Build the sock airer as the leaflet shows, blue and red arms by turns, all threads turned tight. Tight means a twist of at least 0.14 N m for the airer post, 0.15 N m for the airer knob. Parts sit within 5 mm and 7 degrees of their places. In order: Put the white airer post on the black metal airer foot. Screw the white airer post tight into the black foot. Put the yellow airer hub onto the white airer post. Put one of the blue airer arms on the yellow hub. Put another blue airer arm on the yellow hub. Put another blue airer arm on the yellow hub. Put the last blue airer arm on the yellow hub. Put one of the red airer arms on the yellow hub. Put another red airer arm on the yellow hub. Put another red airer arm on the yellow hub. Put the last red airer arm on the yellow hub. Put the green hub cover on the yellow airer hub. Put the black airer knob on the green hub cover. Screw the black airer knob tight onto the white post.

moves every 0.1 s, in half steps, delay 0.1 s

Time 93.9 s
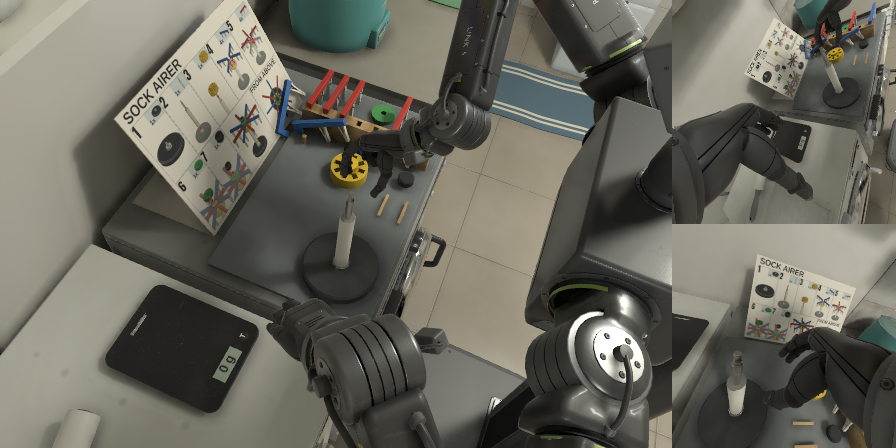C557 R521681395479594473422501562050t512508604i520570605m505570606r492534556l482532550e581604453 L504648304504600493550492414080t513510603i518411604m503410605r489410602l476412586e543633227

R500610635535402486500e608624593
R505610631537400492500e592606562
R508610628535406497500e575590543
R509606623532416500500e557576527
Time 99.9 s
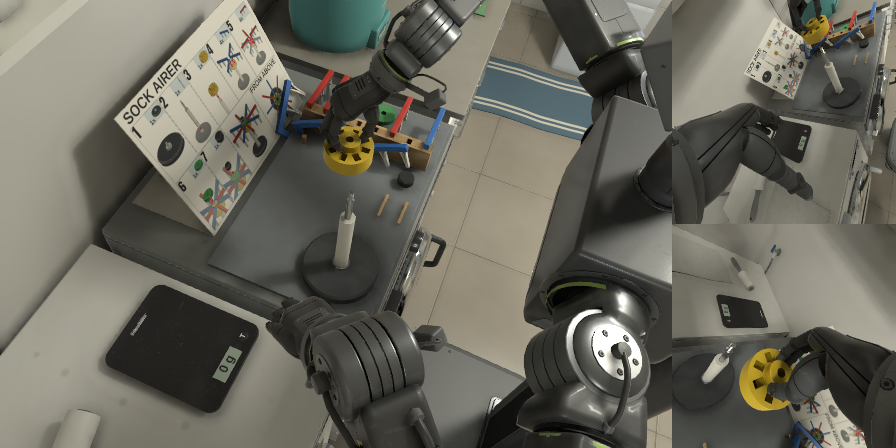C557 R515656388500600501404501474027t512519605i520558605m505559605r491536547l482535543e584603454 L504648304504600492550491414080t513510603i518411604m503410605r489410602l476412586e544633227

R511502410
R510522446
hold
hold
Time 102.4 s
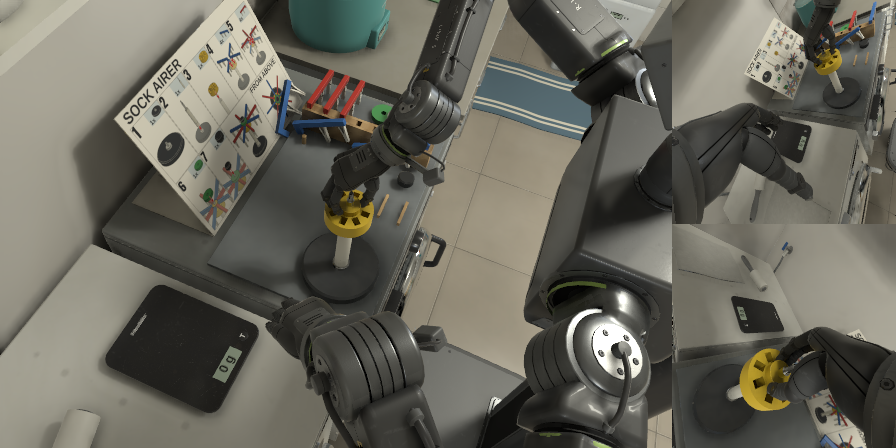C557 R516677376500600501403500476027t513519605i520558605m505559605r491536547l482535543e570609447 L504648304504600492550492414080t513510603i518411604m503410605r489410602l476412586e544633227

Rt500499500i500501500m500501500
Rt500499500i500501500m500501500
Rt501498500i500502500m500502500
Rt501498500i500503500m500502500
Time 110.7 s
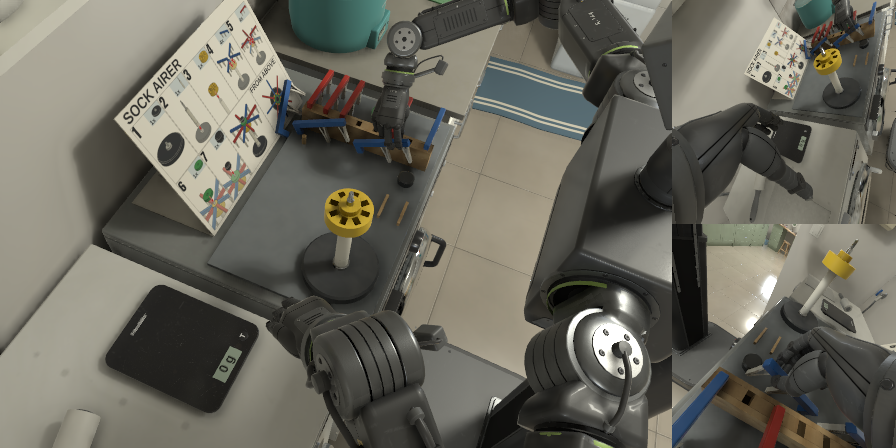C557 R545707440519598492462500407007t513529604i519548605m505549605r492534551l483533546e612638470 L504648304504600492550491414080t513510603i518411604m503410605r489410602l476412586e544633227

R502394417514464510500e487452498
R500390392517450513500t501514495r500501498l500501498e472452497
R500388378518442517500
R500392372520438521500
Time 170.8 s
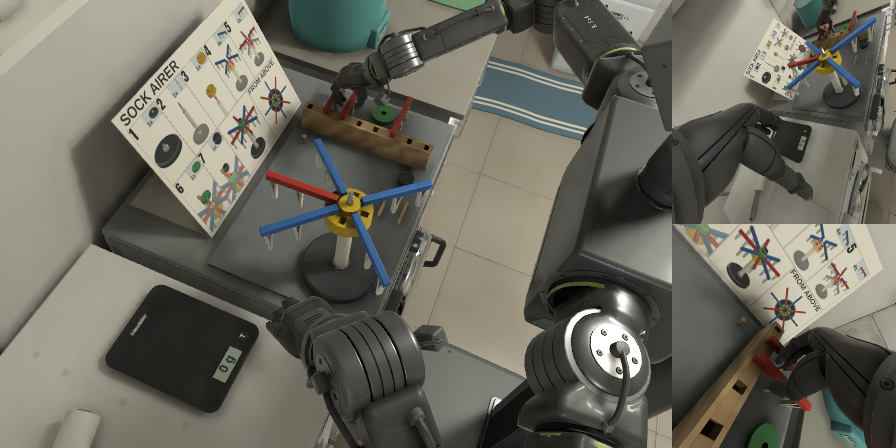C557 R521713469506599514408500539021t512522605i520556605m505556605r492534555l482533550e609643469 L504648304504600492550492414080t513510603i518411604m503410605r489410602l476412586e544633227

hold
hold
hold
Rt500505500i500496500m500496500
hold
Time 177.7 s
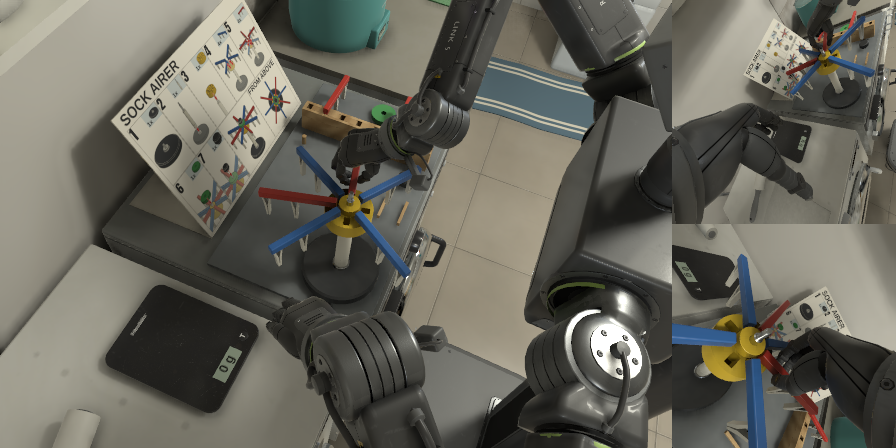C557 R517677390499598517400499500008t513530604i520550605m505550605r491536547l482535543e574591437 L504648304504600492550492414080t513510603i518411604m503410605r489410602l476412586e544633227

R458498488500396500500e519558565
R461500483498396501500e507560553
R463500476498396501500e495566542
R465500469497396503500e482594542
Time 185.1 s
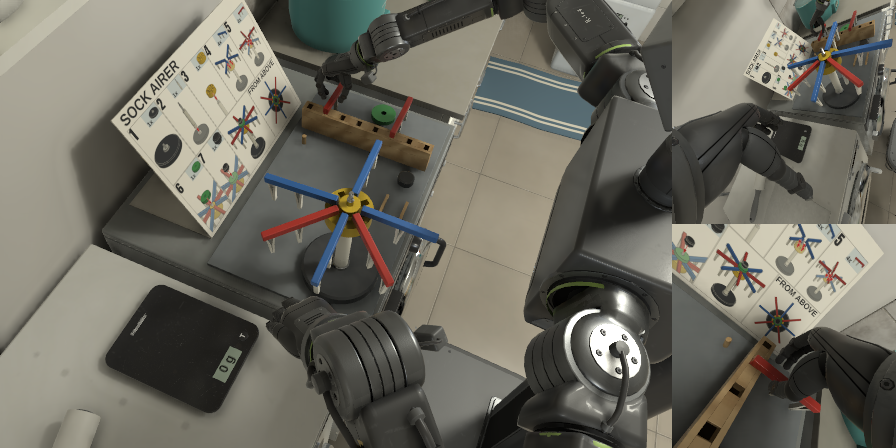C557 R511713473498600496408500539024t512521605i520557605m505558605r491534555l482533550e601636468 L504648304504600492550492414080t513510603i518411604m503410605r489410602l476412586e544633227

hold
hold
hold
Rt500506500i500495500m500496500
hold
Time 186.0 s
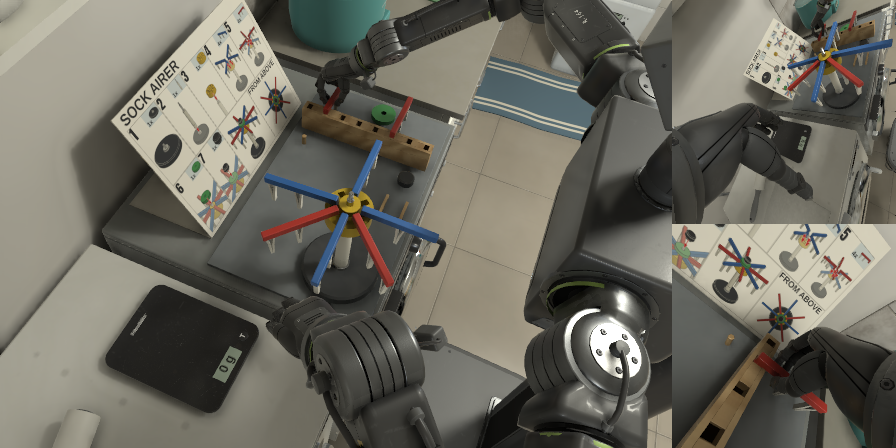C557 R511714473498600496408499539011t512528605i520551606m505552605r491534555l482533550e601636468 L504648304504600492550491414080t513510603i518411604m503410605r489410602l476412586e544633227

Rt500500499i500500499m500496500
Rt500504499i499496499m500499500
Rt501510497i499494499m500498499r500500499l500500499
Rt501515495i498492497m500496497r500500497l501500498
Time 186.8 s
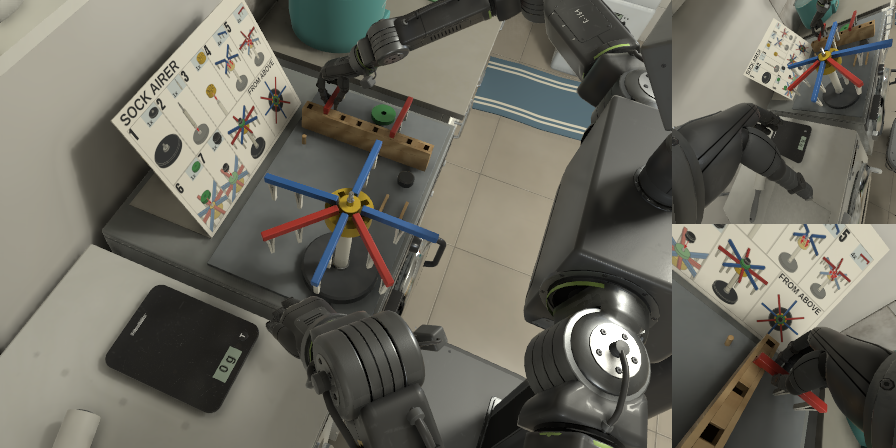C557 R511712473498600496408499539007t512530605i520550606m505550605r491533553l482533547e602635468 L504648304504600492550491414080t513510603i518411604m503410605r489410602l476412586e544633227

R500400466501490496500r500500498l500500498
R498394431500482494500e510454499
R495398396501472491500r500500498l500500498e496450495
R494408373503466489500e482450491
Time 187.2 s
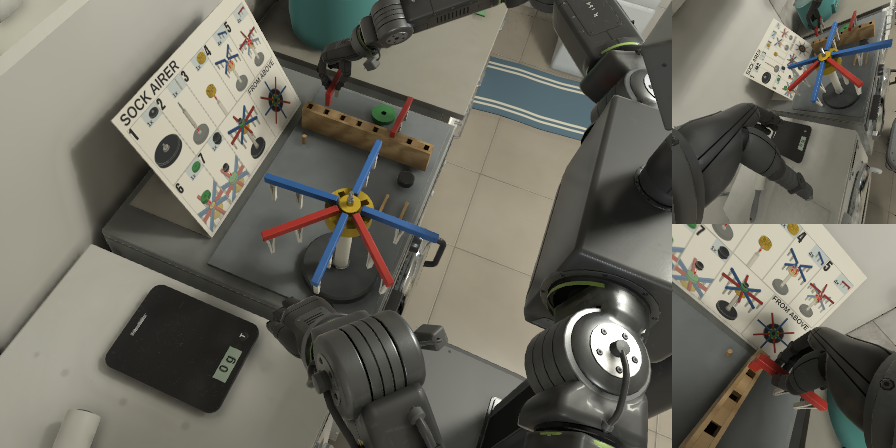C557 R511696467500600496406501533007t512530605i520550606m505550605r492533550l482533545e605628468 L504648305504600492550491414080t513510603i518411604m503410605r489410602l476412586e544633227

R492416360504460486500e468452487
R492424353505456484500r500501499l500501499e456450483
R492430349507452483500
R492432349507452483500
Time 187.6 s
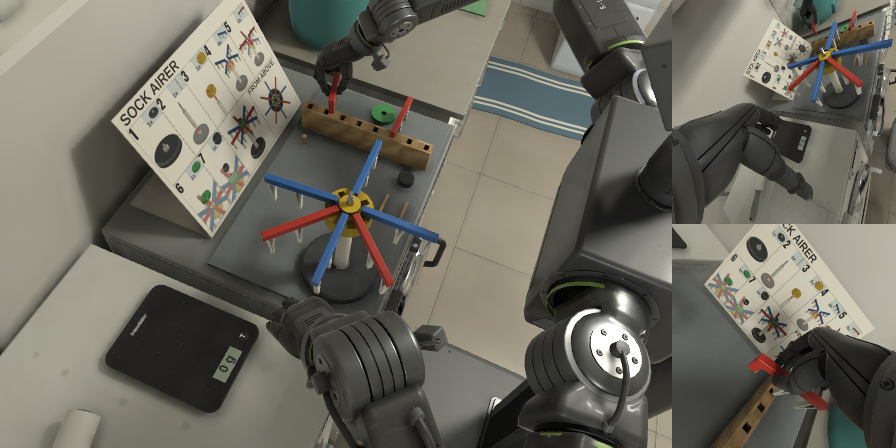C557 R510683445508600500401507512007t512530605i520550606m505551605r492534549l482534544e599620466 L504648304504600492550491414080t513510603i518411604m503410605r489410602l476412586e544633227

R494436346508452485500
R493436344508452487500r500501499l500501499e422448456
R495440344508454487500e417446447
R495442344509458489500e414446438
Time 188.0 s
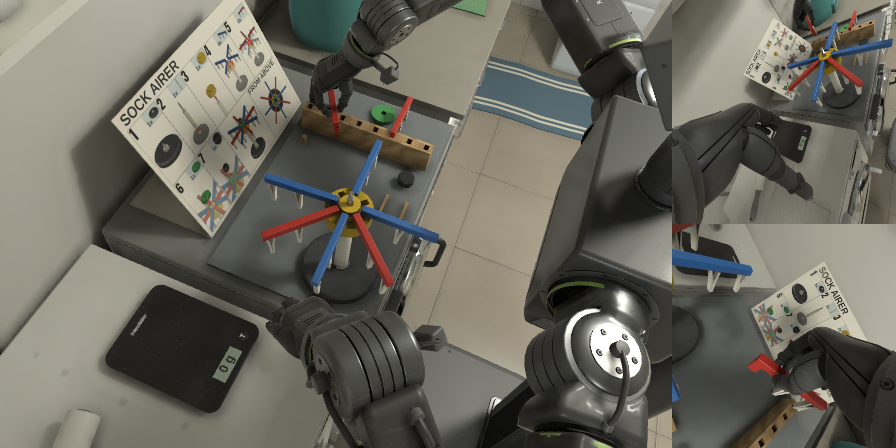C557 R510672421514599508402516486007t512530605i520550606m505551605r492535548l482535543e588612459 L504648304504600492550491414080t513510603i518411604m503410605r489410602l476412586e544633227

R496450346509462489500e415452433
R498462351508468491500i499492497r500501499e418460430
R500486378506476494500e431474438
R503516419503484497500
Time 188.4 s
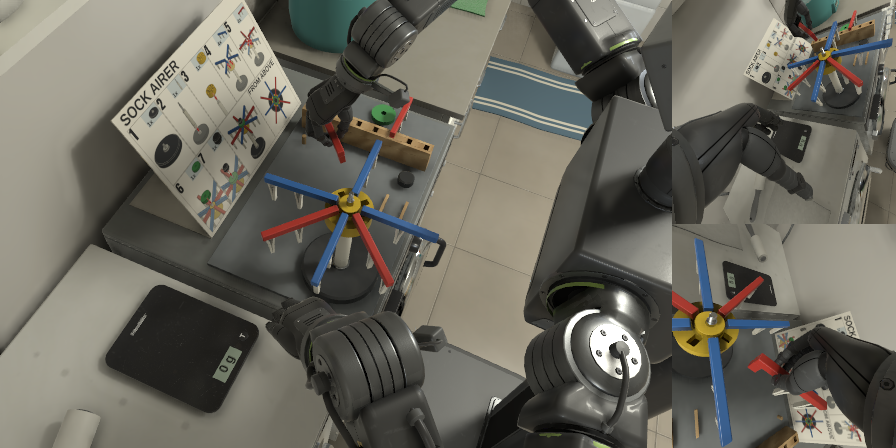C557 R509665396518597517408523467007t512530605i520549606m505551605r492535547l482535543e575604448 L504648304504600492550491414080t513510603i518411604m503410605r489410602l476412586e544633227

R505530458
hold
R505512496
hold
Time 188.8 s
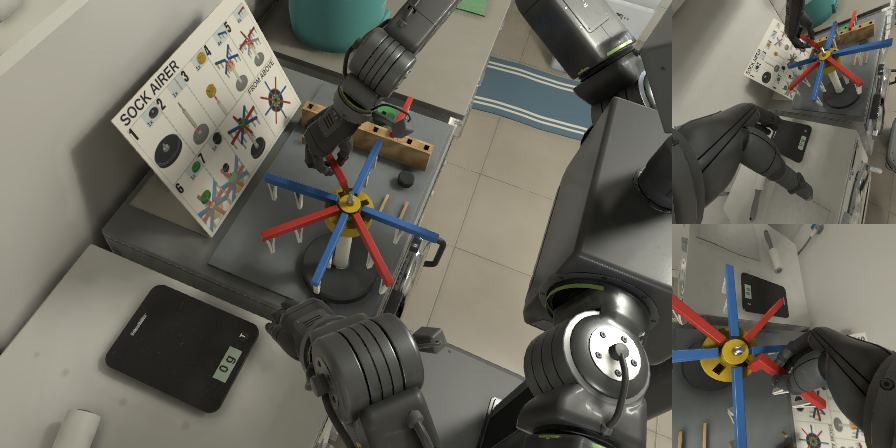C557 R509668389518597519410524463007t512530605i521549606m505551605r492536547l482535543e571605445 L504648304504600492550491414080t513510603i518411604m503410605r489410602l476412586e544633227

hold
hold
R503502497506504504500
R505506496509508508500
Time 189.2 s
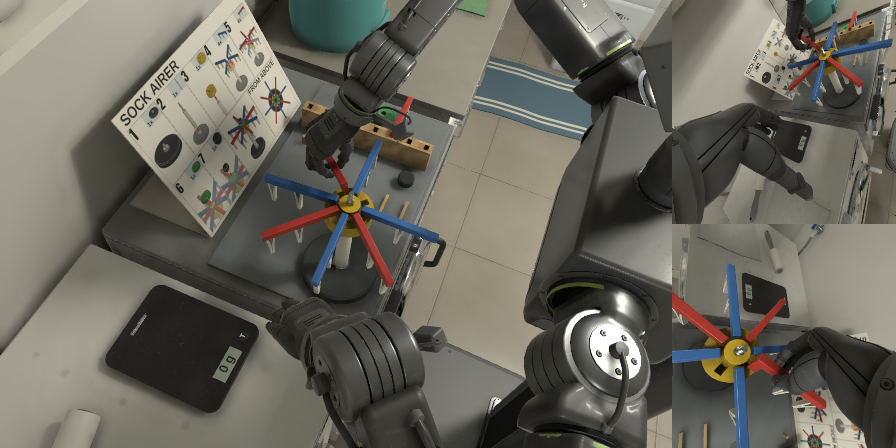C557 R509668388518597519410524463007t512530605i521549606m505551605r492536547l482535543e571605445 L504648304504600492550492414080t513510603i518411604m503410605r489410602l476412586e544633227

R505510496509508508500
R505512496
R504510499
R503508501
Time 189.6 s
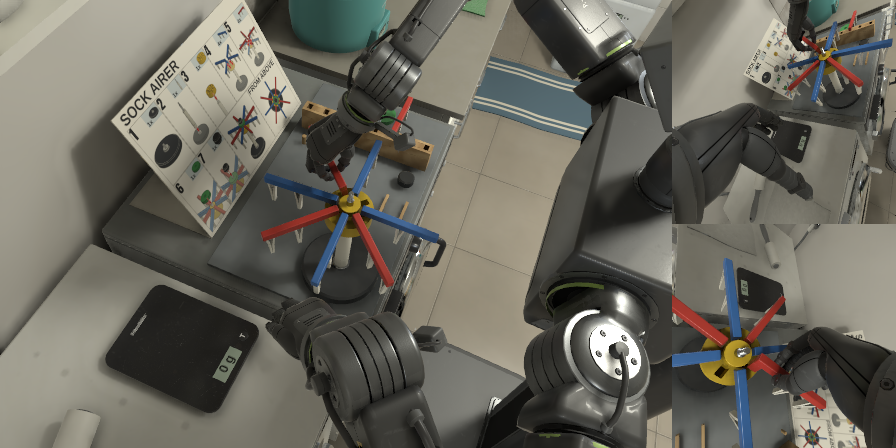C557 R510670388515596522408522467007t512530605i521549606m505551605r492536547l482535543e570604444 L504648304504600492550492414080t513510603i518411604m503410605r489410602l476412586e544633227

R502506499
R499504498
R499502496
hold
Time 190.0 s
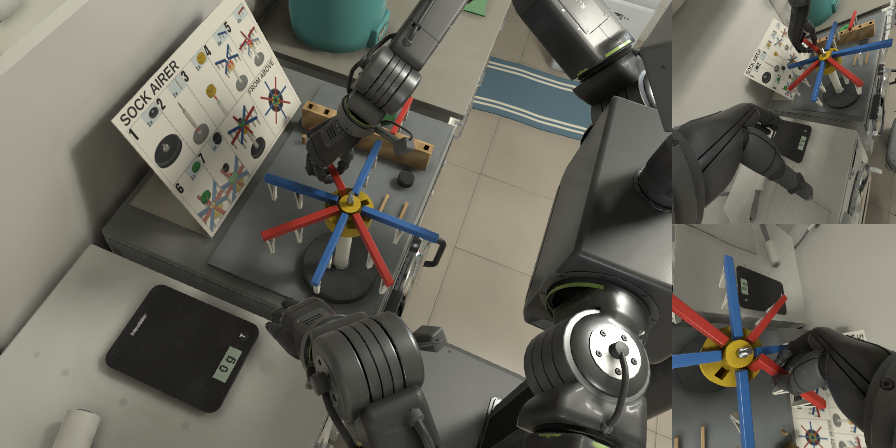C557 R509671388515596523408522467007t512530605i521549606m505551605r492536547l482535543e569605443 L504648304504600492550492414080t513510603i518411604m503410605r489410602l476412586e544633227

R503502501496500506500t504514495
R506506506490502509500
R512510511483502518500
R514514512478502522500
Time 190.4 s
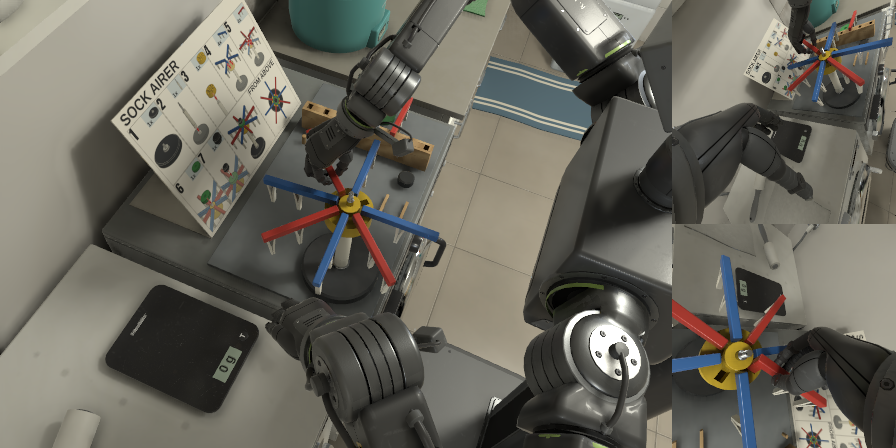C557 R509672388512597520407518467007t512530605i521549606m505551605r492536547l482535543e571606446 L504648304504600492550492414080t513510603i518411604m503410605r489410602l476412586e544633227

R516516511476502523500e540528546
R514518510477502520500
R511518507485502513500
R508516504492502507500
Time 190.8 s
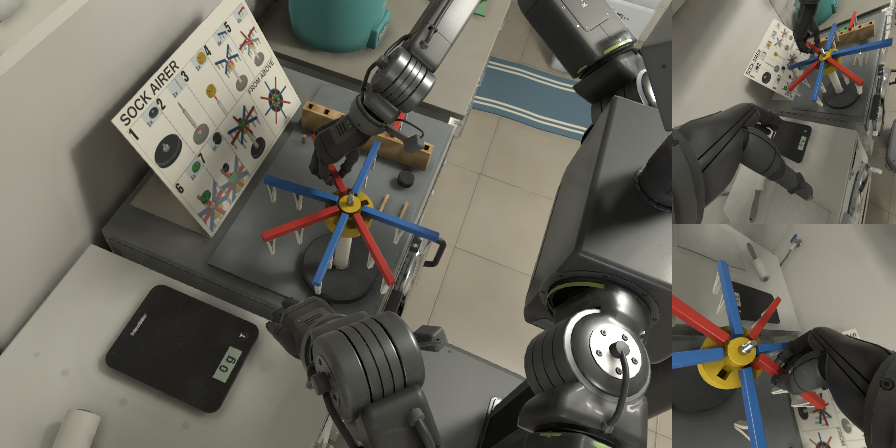C557 R511675389501600507406503467007t513530605i521549606m505551605r492536547l482535543e577611453 L504648304504600492550492414080t513510603i518411604m503410605r489410602l476412586e544633227

hold
hold
hold
hold
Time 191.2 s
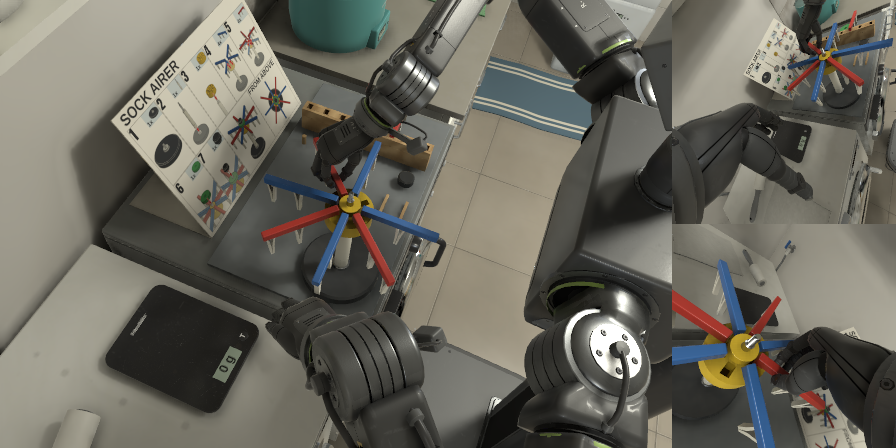C557 R511677389499600505405501468007t513530605i521549606m505551605r492536547l482535543e577612454 L504648304504600492550492414080t513510603i518411604m503410605r489410602l476412586e544633227

hold
hold
R504500501
hold
hold
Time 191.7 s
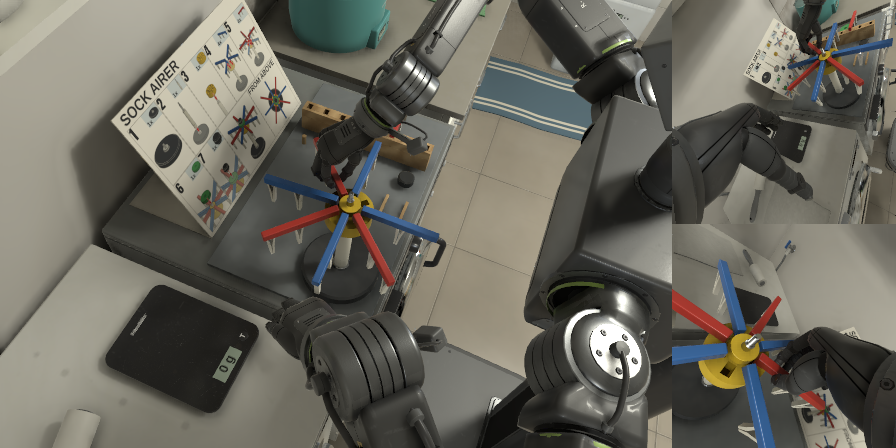C557 R511677389499600505405501468007t513530605i521549606m505551605r492536547l482535543e577612454 L504648304504600492550492414080t513510603i518411604m503410605r489410602l476412586e544633227

Rt502510497i499494499m500495498
Rt501504499i500498499m500498499
Rt500499500i500500499m500501500
Rt500499500i500501500
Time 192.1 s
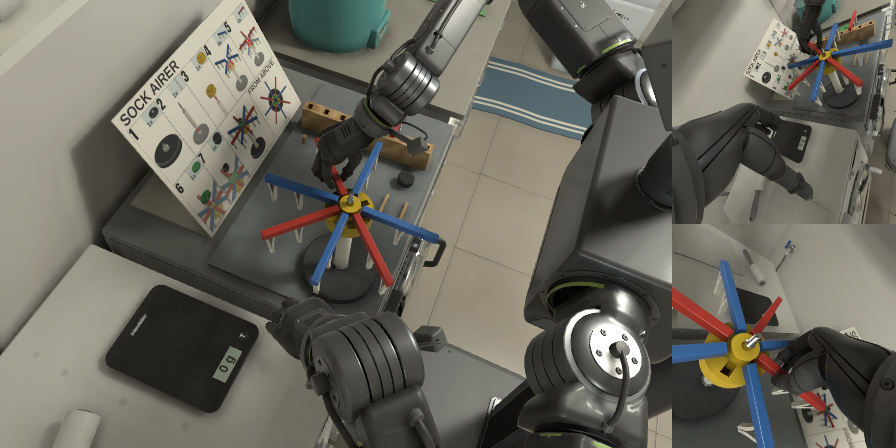C557 R511677389499600505405501468009t513529605i521550606m505551605r492536547l482535543e577612454 L504648304504600492550492414080t513510603i518411604m503410605r489410602l476412586e544633227

Rt500499500i500502500m500502500
Rt500498500i500503500m500503500
Rt500494500i500506500m500506500r500499501l500500501
Rt500493500i499506500m500506500r500498503
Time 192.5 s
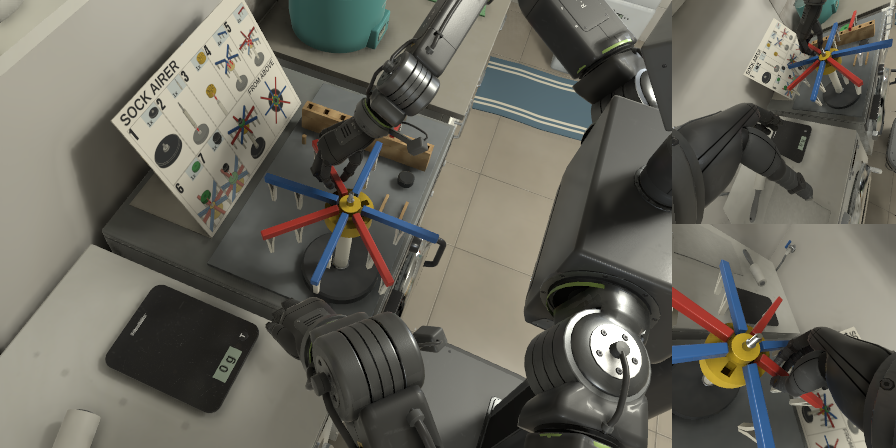C557 R511677389499600505405501468016t512526605i521554606m505555605r492535547l482535543e577612454 L504648304504600492550492414080t513510603i518411604m503410605r489410602l476412586e544633227

Rm500503500r500499505l500499503
Rl501498505
Rm500499500r500500502
Rr500500502l500500503
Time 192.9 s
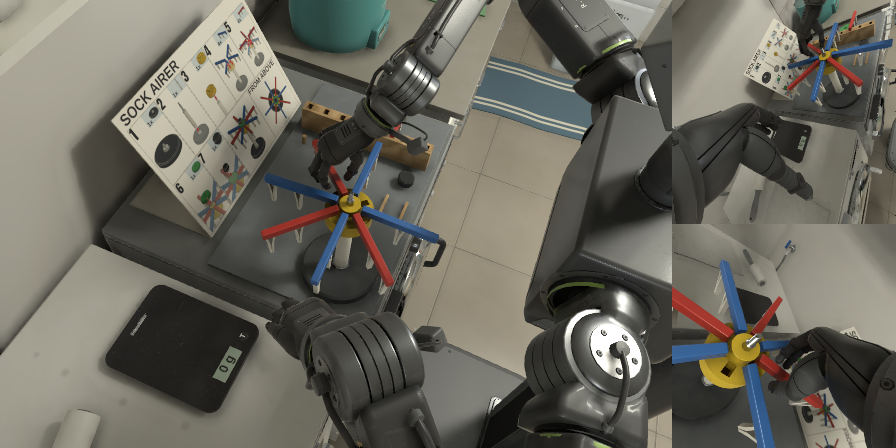C557 R511677389499600505405501468025t512521605i520558606m505558605r492534552l482533547e577612454 L504648304504600492550492414080t513510603i518411604m503410605r489410602l476412586e544633227

Rl500500501
Rr500500502l500500501
R504492501l500500501
R505466503500502500500r500500502
R510438511500504500500
R528434548498512501500
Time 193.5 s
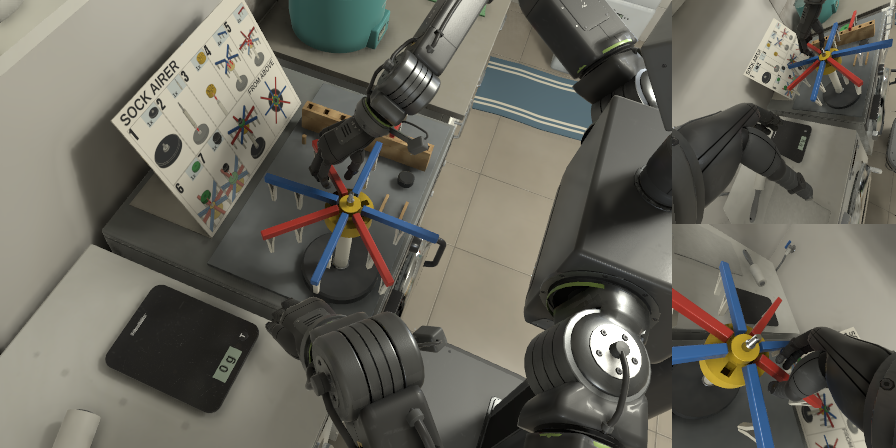C557 R511674389499600505405501468024t512521605i520558606m505557605r492534555l482533549e579610454 L504648304504600492550492414080t513510603i518411604m503410605r489410602l476412586e544633227

R551450591498520501500e597490544
R570490624496530499500e624514558
R580526640496536499500
R582556641494542500500
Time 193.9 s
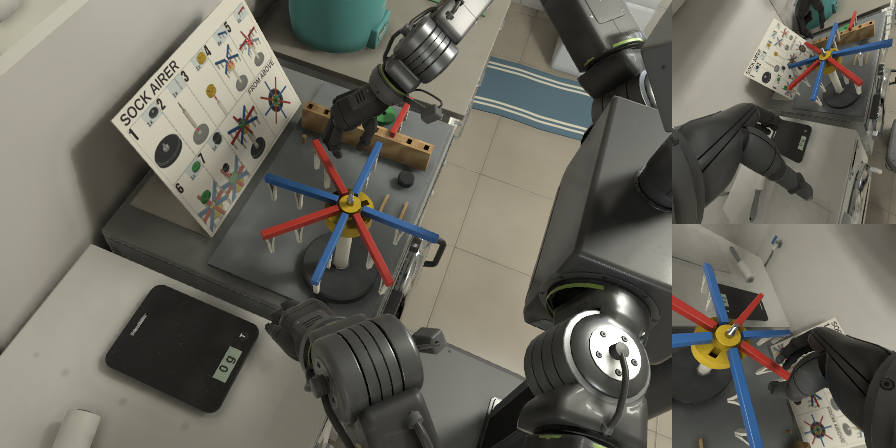C557 R518668403499600503402500479024t512521605i520558606m505557605r492534555l482533549e596611462 L504648304504600493550492414080t513510603i518411604m503410605r489410602l476412586e544633227

R581574638496546499500
R582586633496548499500
R581592631496548499500
R580598627496548499500
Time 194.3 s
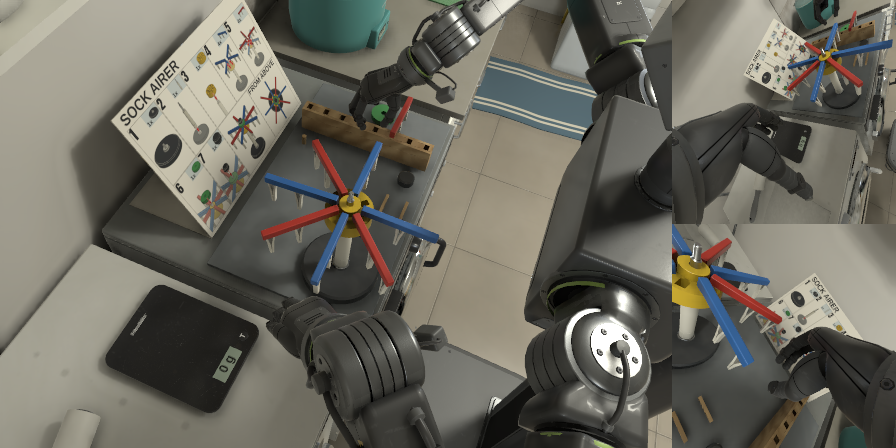C557 R530679426499600500400499504024t512521605i520558606m505557605r492534555l482533549e618624469 L504648304504600492550492414080t513510603i518411604m503410605r489410602l476412586e544633227

R577602626494546500500
R573604621496542499500
R567604615496536499500
R555590598500528500500
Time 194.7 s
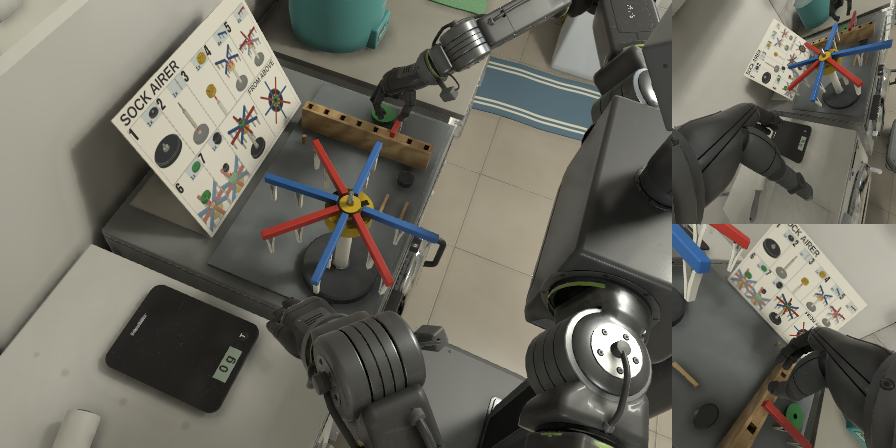C557 R542695446499600496404500529024t512521605i520558606m505557605r492534555l482533549e635635468 L504648304504600492550492414080t513510603i518411604m503410605r489410602l476412586e544633227

R541572575500520500500
R526544546
hold
R506508506
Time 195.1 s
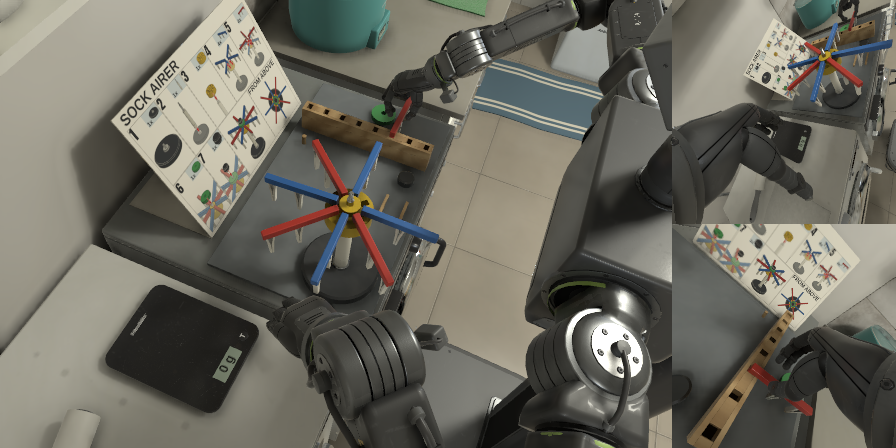C557 R547707458498600495408500539024t512521605i520558606m505557605r492534555l482533549e640637467 L504648305504600492550492414080t513510603i518411604m503410605r489410602l476412586e544633227

hold
hold
hold
R502498499
R502500499
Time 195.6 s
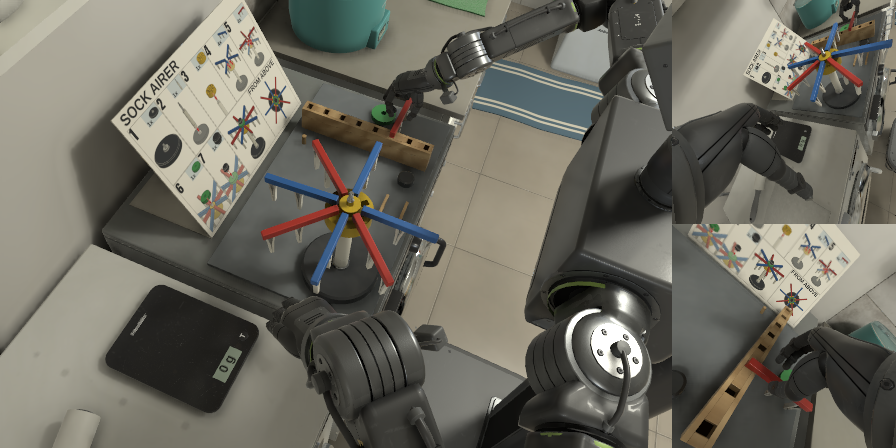C557 R548707459498600496408500539024t512521605i520558606m505557605r492534555l482533549e640637467 L504648304504600492550491414080t513510603i518411604m503410605r489410602l476412586e544633227

R501510497
R501524497
R499534496
R499536498
R501526496499498503500
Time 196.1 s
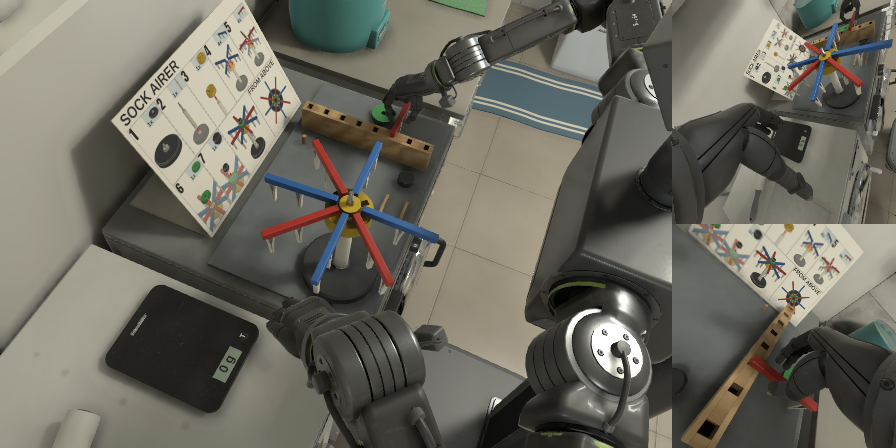C557 R548711458498600496408500539024t512521605i520558606m505557605r492534555l482533549e637638468 L504648304504600492550492414080t513510603i518411604m503410605r489410602l476412586e544633227

R501514497
hold
R502500499500500500500
hold
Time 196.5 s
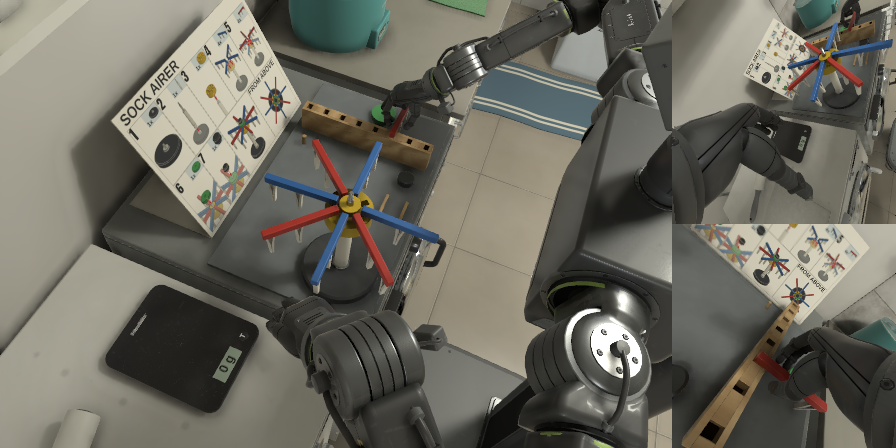C557 R548714458497600495408499539024t512521605i520558606m505557605r492534555l482533549e637638468 L504648304504600492550491414080t513510603i518411604m503410605r489410602l476412586e544633227

hold
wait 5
Rt500506500i500494500m500495500
hold
Rt500506500i500494500m500495500
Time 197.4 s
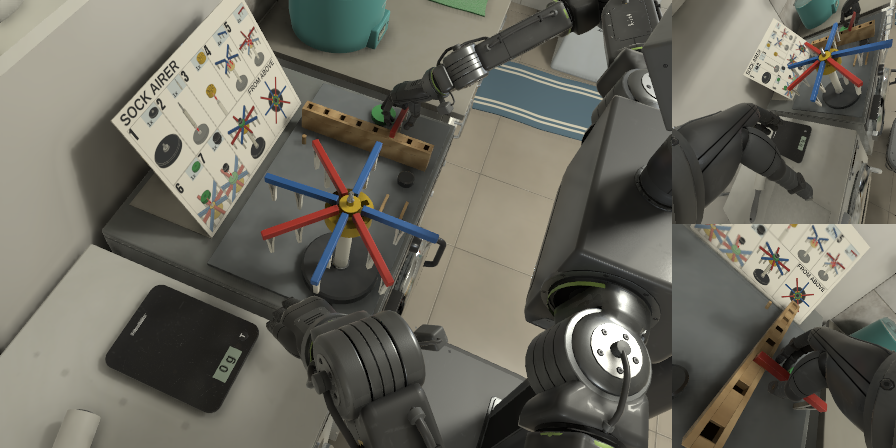C557 R547714458498600495408500539019t512523605i520555606m505555605r492534555l482533549e637638468 L504648304504600492550491414080t513510603i518411604m503410605r489410602l476412586e544633227

Rt500506500i500494500m500495500
Rt500506500i500493500m500495500
Rt500506500i500499500m500495500
R501500497t501505498i499496498m500498499
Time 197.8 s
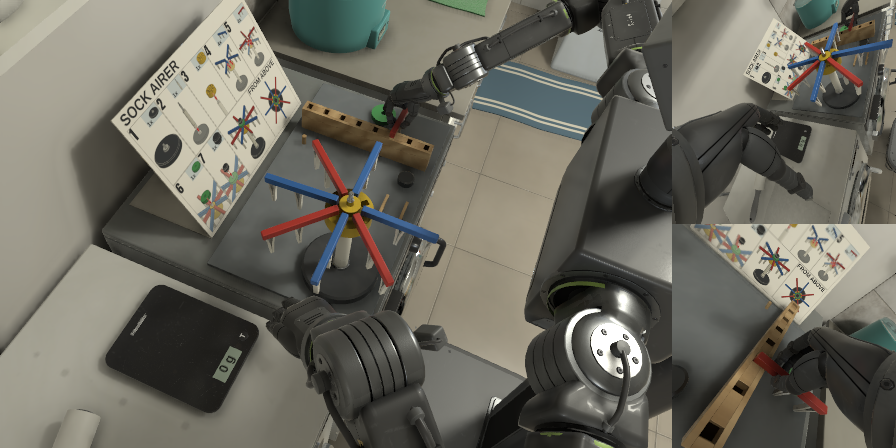C557 R547714458498600495408500539009t512529606i521550607m506550606r492534555l482533549e637638468 L504648304504600492550491414080t513510603i518411604m503410605r489410602l476412586e544633227

Rt501510496i498493497m499496497r500500498l501500499
Rt502515494i498491497m499494496l501500498
Rr500500497
R502488499l500500498
